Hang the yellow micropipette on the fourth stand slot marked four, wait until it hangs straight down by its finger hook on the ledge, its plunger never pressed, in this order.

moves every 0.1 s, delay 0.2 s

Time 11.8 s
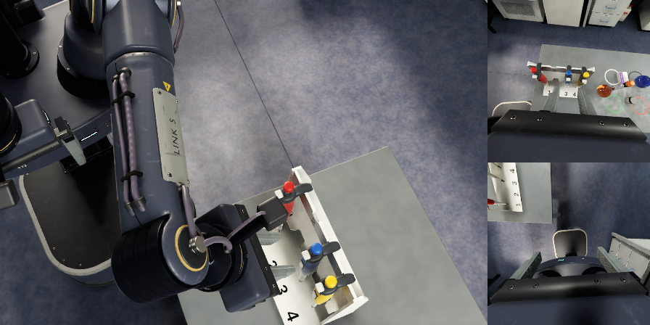C567 R430659311500600500413500451110e353603322 L510667288553582522538500407035e464620352

hold
hold
hold
hold
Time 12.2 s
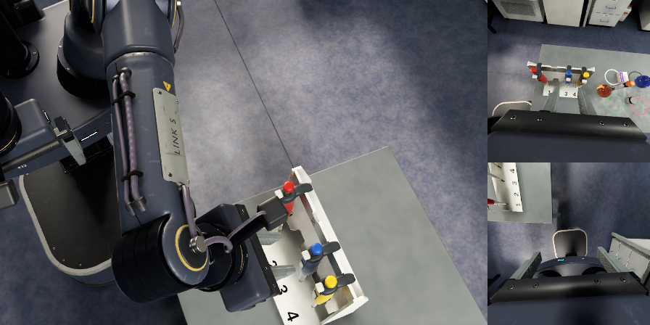C567 R430659311500600500413500451110e353603322 L510667288553582522538500407035e464620352

hold
hold
hold
hold
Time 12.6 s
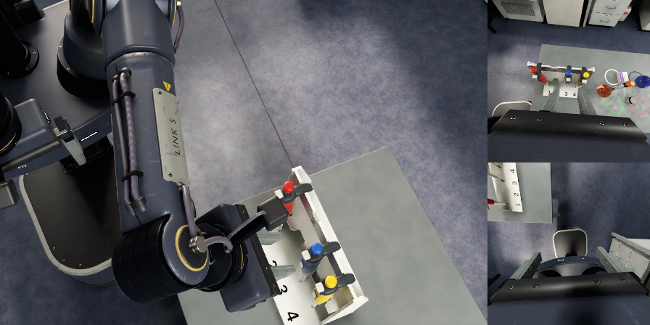C567 R430659311500600500413500451110e353603322 L510667288553582522538500407035e464620352

hold
hold
hold
hold
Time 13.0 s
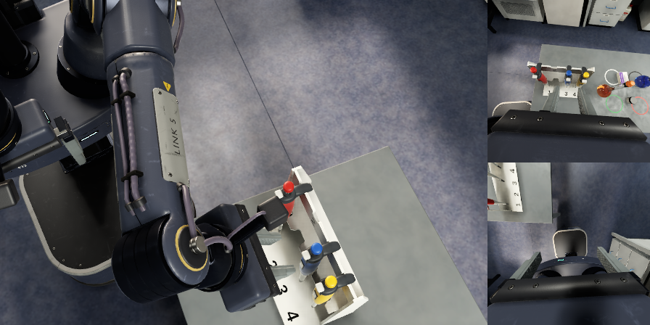C567 R430659311500600500413500451110e353603322 L510667288553582522538500407035e464620352

hold
hold
hold
hold
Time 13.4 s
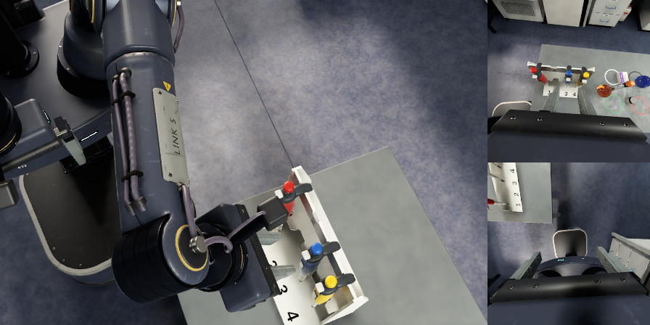C567 R430659311500600500413500451110e353603322 L510667288553582522538500407035e464620352

hold
hold
hold
hold
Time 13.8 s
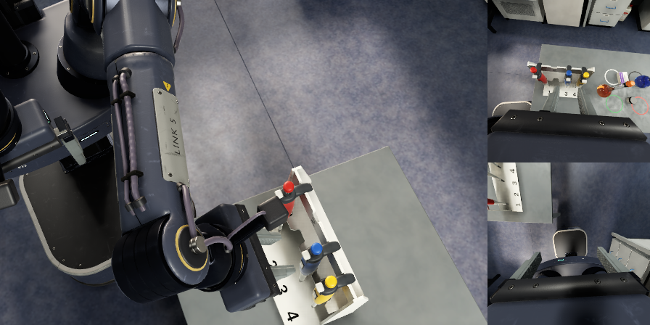C567 R430659311500600500413500451110e353603322 L510667288553582522538500407035e464620352

hold
hold
hold
hold
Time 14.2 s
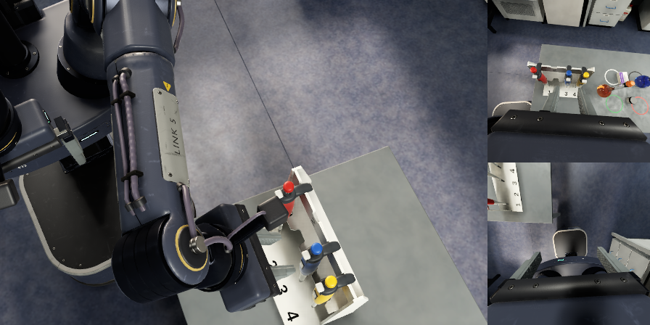C567 R430659311500600500413500451110e353603322 L510667288553582522538500407035e464620352

hold
hold
hold
hold
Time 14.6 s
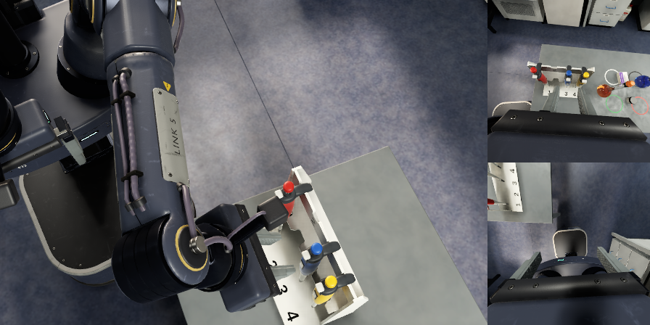C567 R430659311500600500413500451110e353603322 L510667288553582522538500407035e464620352

hold
hold
hold
hold
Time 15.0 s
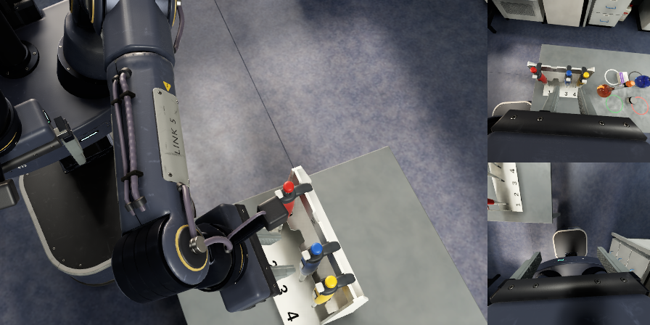C567 R430659311500600500413500451110e353603322 L510667288553582522538500407035e464620352

done
